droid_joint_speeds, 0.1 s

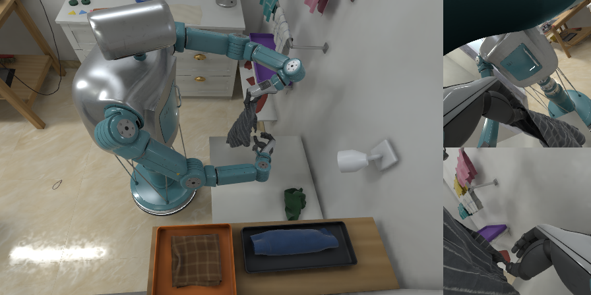R joints 48 2 -27 51 88 -65 -8, 536 57 182, -49 77 -41, 84 54 0, 23, tips 15 28 124, 21 66 125, 4 66 125. L joints 89 16 -67 60 124 -115 -94, 453 83 352, -20 -11 -97, 86 45 -22, 0, tips 14 -40 125, 20 -50 125, 4 -48 126. Torso joints 300. Base. Camera 389 -573 1079, -2 51 -86, 98 16 8

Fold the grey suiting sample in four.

[-0.02, -0.06, -0.03, -0.01, -0.03, 0.06, 0.00, 0.75, 0.000, 0.000, 0.000, 0.000, 0.000, 0.000, 0.000, 0.000, 0.000, 0.00, 0.00, 0.00, 0.00, 0.00, 0.00, 0.00, 1.00, 0.000, 0.000, 0.000, 0.000, 0.000, 0.000, 0.000, 0.000, 0.000, 0.000, 0.000, 0.000, 0.00]
